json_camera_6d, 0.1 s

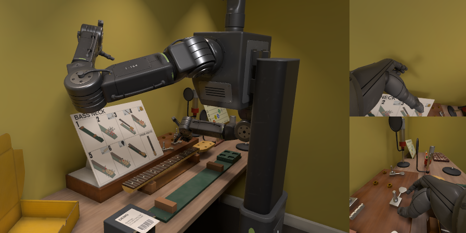R 22 128 1513, -52 63 58, 63 -17 75, 24, tips 13 14 105, 13 65 106, 5 36 62, -9 34 56, -17 33 50. L -295 -225 1113, 40 26 88, 92 -11 -38, 81, tips 13 10 103, 18 -89 104, 3 -89 105, -11 -90 102, -24 -88 86. Base. Camera 525, 3 -97 -24
{"right": {"position": [0.022, 0.128, 1.513], "rotation": [-0.576, -0.756, 0.312, 0.634, -0.172, 0.754], "gripper": 0.024, "thumb": [0.013, 0.014, 0.105], "index": [0.013, 0.065, 0.106], "middle": [0.005, 0.036, 0.062], "ring": [-0.009, 0.034, 0.056], "little": [-0.017, 0.033, 0.050]}, "left": {"position": [-0.295, -0.225, 1.113], "rotation": [0.000, -0.958, 0.287, 0.916, -0.115, -0.384], "gripper": 0.081, "thumb": [0.013, 0.010, 0.103], "index": [0.018, -0.089, 0.104], "middle": [0.003, -0.089, 0.105], "ring": [-0.011, -0.090, 0.102], "little": [-0.024, -0.088, 0.086]}, "base": [0.000, 0.000, 0.000]}

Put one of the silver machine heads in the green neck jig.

{"right": {"position": [0.013, 0.139, 1.526], "rotation": [-0.577, -0.755, 0.312, 0.633, -0.172, 0.755], "gripper": 0.024, "thumb": [0.013, 0.014, 0.105], "index": [0.012, 0.065, 0.106], "middle": [0.005, 0.036, 0.062], "ring": [-0.009, 0.034, 0.055], "little": [-0.017, 0.033, 0.050]}, "left": {"position": [-0.295, -0.225, 1.112], "rotation": [0.001, -0.958, 0.287, 0.916, -0.114, -0.384], "gripper": 0.081, "thumb": [0.013, 0.010, 0.103], "index": [0.018, -0.089, 0.104], "middle": [0.003, -0.089, 0.105], "ring": [-0.011, -0.090, 0.102], "little": [-0.024, -0.088, 0.086]}, "base": [0.000, 0.000, 0.000]}
